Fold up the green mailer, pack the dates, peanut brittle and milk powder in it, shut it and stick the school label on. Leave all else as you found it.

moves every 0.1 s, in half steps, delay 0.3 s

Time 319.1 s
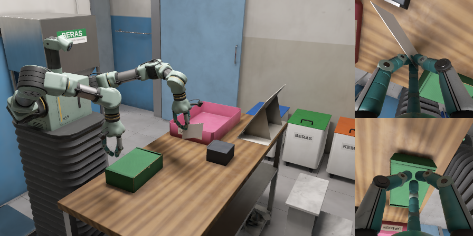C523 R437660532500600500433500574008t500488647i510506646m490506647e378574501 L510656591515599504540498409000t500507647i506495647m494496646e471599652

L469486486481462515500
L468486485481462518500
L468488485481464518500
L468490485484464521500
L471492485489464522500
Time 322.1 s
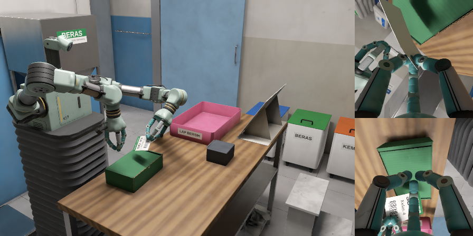C523 R436662548504600503461499592008t500488647i510506646m489506647e383573507 L470660566447563444555576534000t500507647i506495647m494496646e474638662

R497502540505522497500 L464524487505480537500
R496502526503516500500 L474516490504486525500
R496500513
hold
hold
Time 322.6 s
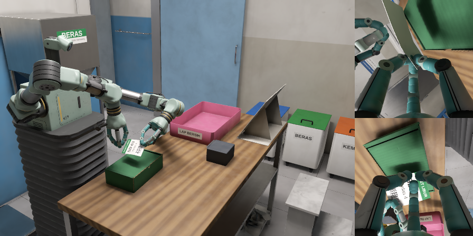C523 R436663558507600505478497598008t500488647i510506646m489506647e386572511 L463666563441550437525586545000t500507647i506495647m494496646e471651663

hold
hold
hold
R497498497 L496498499
hold
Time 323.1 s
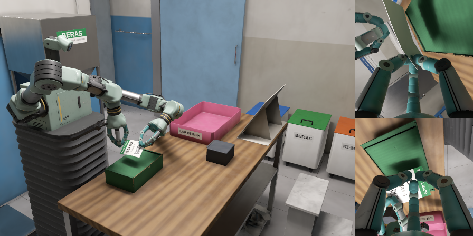C523 R436663559507600504480497598008t500488647i510506646m489506647e387572512 L463666562441549436522586546000t500507647i506495647m494496646e470653663

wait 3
R511520515 L497536500500498500500
R521544527 L496570499
R524560530 L497576500
R521556521 L497546500
R515552513 L497524500
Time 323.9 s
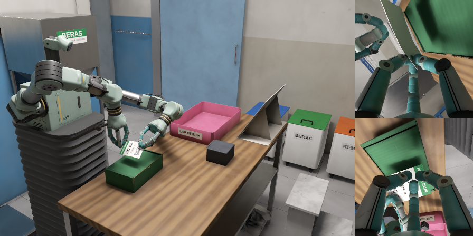C523 R438665559507600505480497598008t500488647i510506646m489506647e388572512 L462670562441549436522586546000t500507647i506495647m494496646e470653663

R509548511 L496516499
R505544507 L496510499
R500540503
R499540499
R499538499e516524503
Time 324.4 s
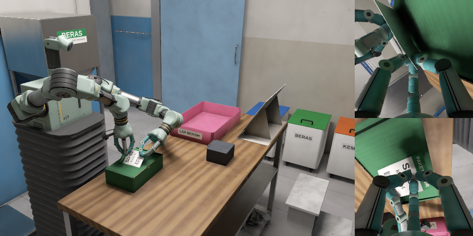C523 R442678564507600504480497598008t500488647i510506646m489506647e398580517 L462680562441549435521586546000t500507647i506495647m494496646e468659664

R499538499e516524506
R497534500
R496534502i502501501
hold
R496532502t500498501m500499500
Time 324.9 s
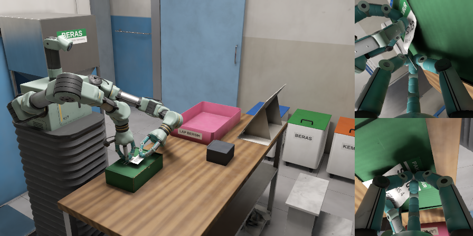C523 R443685564508600504480497598006t500489646i509505645m490506646e401585518 L462680562441549435521586546000t500507647i506495647m494496646e468660664

Rt500502499i498498499m505496497
Rt500506497i493495496m510493494
Rt500511495i487492492m516490490
Rt500513494i483490488m519488487
Rt500514493i481489486m521488485
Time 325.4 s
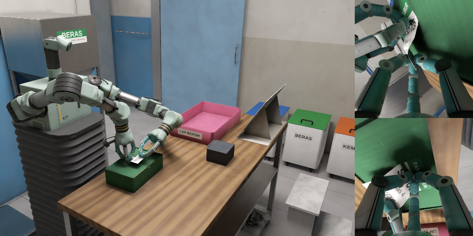C523 R443686564508600504480498598002t500491644i507504644m491506645e402585518 L462680562441549435521586546000t500508647i506495647m494496646e468660663

Rt500514493
Rt500513493m519488486 Lt500494497i493505496m506504496
Ri482489487 Lt500498499i497502499m502501499
Rt500512494i482489488m519489487 Lt500501500i501500500m499500500
Rm518489487 Lt500502500i502499500m498499500
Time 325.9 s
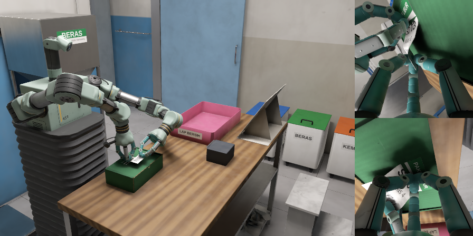C523 R443686564508600504480498598000t500494642i505503642m494504643e402586518 L462680562441549435521586546000t500508647i506495647m494496646e468660664

Ri483490488 Lt500503500i503498500m497498500
Lt500504500i504498500m496498500
Rt500511494 Lt500511500i508496500m492496501
Ri484490489m517490488 Lt500511499m493496500
Rt500511495 Lt500509499
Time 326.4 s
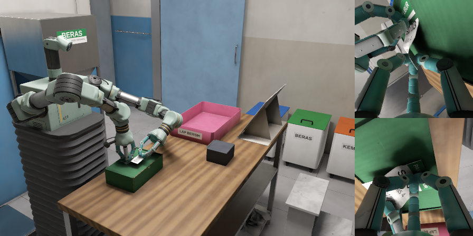C523 R443686564508600504480498598000t500494642i505503642m494504643e402586518 L462680562441549435521586546005t500511647i509494647m491494646e468660664

hold
hold
hold
Lt500500501
Ri484491489 Lt500499501
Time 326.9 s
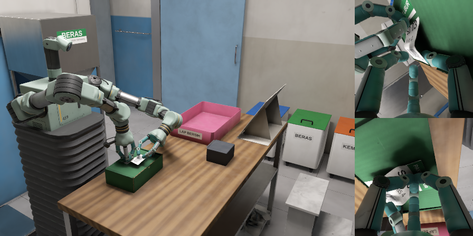C523 R443686564508600504480498598000t500494642i505503642m494504643e402586518 L462680561441549435521586546024t500522646i516490647m484490646e468660663

Rt500510495i485491490m516490489 L503498503t500498500
L509498502t500498500
L516498501
L523498502t500499500
L526498501t500499500
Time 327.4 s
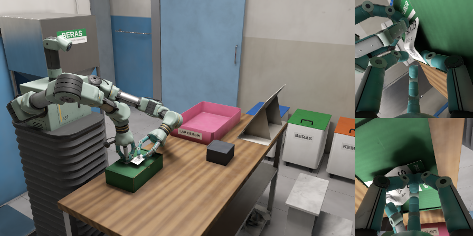C523 R443686564508600504480498598000t500494642i505503642m494504643e402586518 L462680562441549435521586546023t500521647i516490647m484490646e468660663

L524498503
L523498499
L525498499
L531498498
L534498498
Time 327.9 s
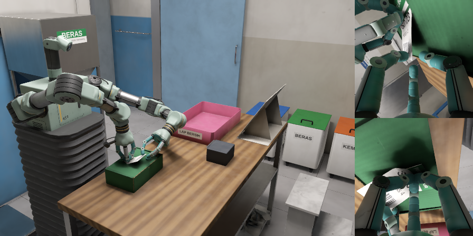C523 R443686564508600504480498598000t500494642i505503642m494504643e402586518 L467680562441549435521586546022t500519647i516490647m484490646e468658662

L533498500
L523498499
hold
hold
hold
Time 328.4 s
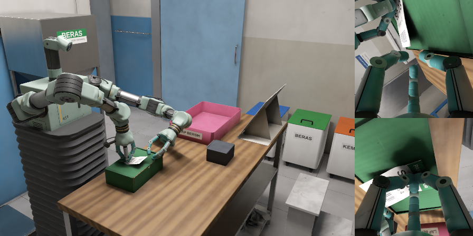C523 R443686564508600504480498598000t500494642i505503642m494504643e402586518 L474680562441549435521586546022t500519647i516490647m484490646e469655658

hold
hold
L500500500
hold
hold
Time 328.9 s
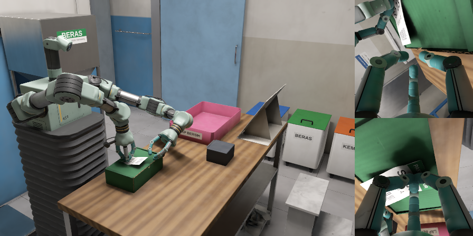C523 R443686564508600504480498598000t500494642i505503642m494504643e402586518 L475680562441549435521586546022t500519647i516490647m484490646e470655658

hold
R493500502
R496476502 L500494500
R510462498 L510476509
R528456490t500510495i486492491m515491490 L518450522
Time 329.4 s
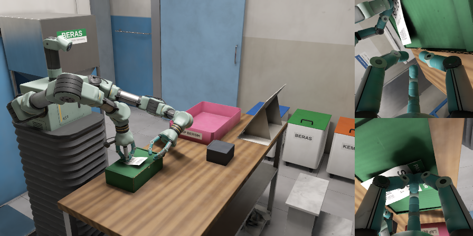C523 R443686564508600504480498598000t500494642i505503642m494504643e402586518 L475680562441549435521586546022t500519647i516490647m484490646e470655658

R544470483t500508496i488493492m513493491 L529424534
R546482482t500495504i505503504m495503503 L529424534
R530492487t500495503i505503503 L520450520
Rm496502502
hold
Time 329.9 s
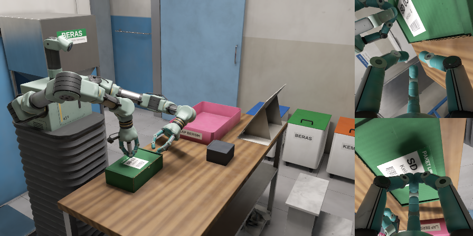C523 R448680562507600504480497598000t500493643i505503643m494503644e401584518 L479673565441549435521586546022t500519647i516490647m484490646e471651660

hold
R501496496 L497488503
R508498494 L500478506
R518504489 L509464511
R525512487 L514460515
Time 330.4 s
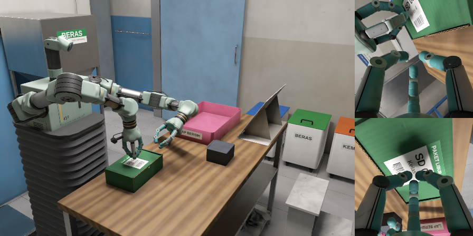C523 R452679561507600505480497598008t500488646i510506646m490506646e401585518 L482668568441549435521586546022t500519647i516490647m484490646e472647660

R522524487 L511468512
R515534492
R508538494 L497494500
R504538496
R501526496
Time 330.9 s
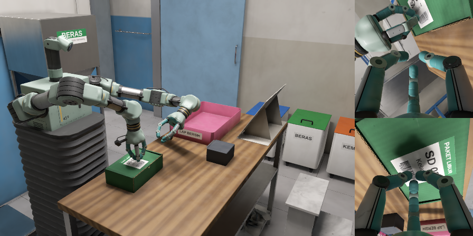C523 R457682559507600505480497598008t500488646i510506646m490506646e403588518 L485661570441549435521586546022t500519647i516490647m484490646e473643661

hold
Rt500497502i502501502
Ri503501503
Rt500496503
Ri504501503
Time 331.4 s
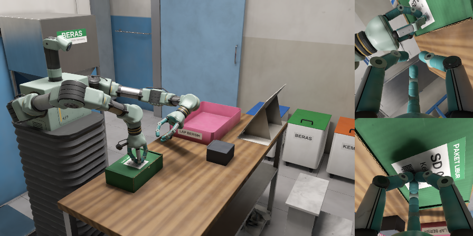C523 R458686558508600504480498598005t500490645i508506645m490506646e405592519 L484660570441549435521586546022t500519647i516490647m484490646e473642661

Rt500495504i505501504
R497516500 Lt500504500i504498500m496498501
R497494500t500493503i506501504 Lt500512500i511494500m489494501
R497468500t500489503i510503504m497502500 Lt500513500i512494500m488494500
R493444493501500499500t500479502i520509503m490506500 L500492503
R481426486t500479499i521512499m483510500 L498480509
R464426468t500487498i512508498 L500462518
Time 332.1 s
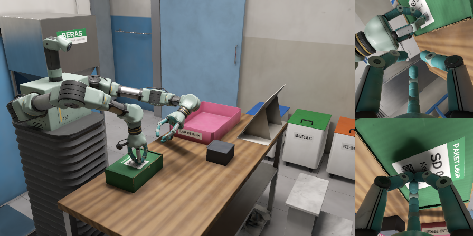C523 R458685558507600504480498598005t500490646i508505646m489506646e405591519 L484661570441549435521586546031t500524647i520488647m480488647e473642661

R452432455t500496498i505504498 L506450527
R447438442i500501499 L513442530
R447442439t500501500m498501500 L516442530
R448442438 L513442530
R448442441 L512442532
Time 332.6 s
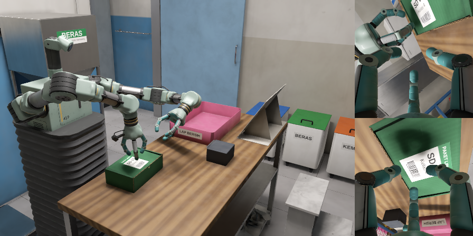C523 R454672553508600504480497598049t500466647i529516647m473515646e397582514 L486656573441549435521586546050t500533647i528484647m471484646e474639663

R447440442 L512440532
R447440442 L512440532
R446440441 L513440530
R449444443 L512444529
R465460461 L507460519
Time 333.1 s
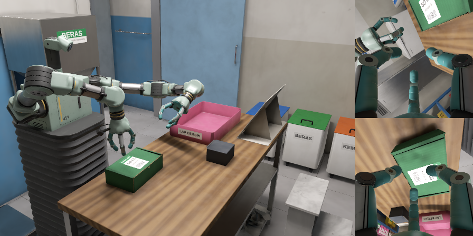C523 R442659540508600505480497598050t500467647i529516647m471516646e381574503 L490643580441549435521586546050t500533647i528484647m471484646e474631666

R482480481
hold
L499498501
hold
hold
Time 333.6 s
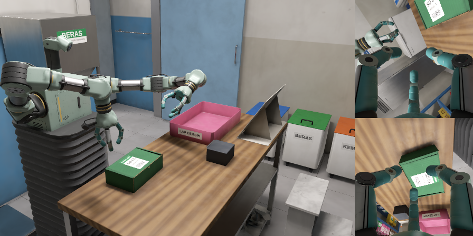C523 R433649529508600505480497598050t500467647i529516647m471516646e367570497 L493633585441549435521586546050t500533647i528484647m471484646e474624666

hold
hold
hold
hold
hold
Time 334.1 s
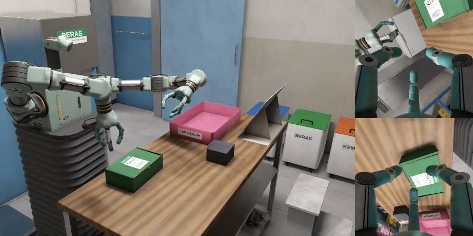C523 R434649529508600505480497598050t500467647i529516647m471516646e367570498 L493633586441549435521586546050t500533647i528484647m471484646e474624666

hold
hold
hold
hold
hold
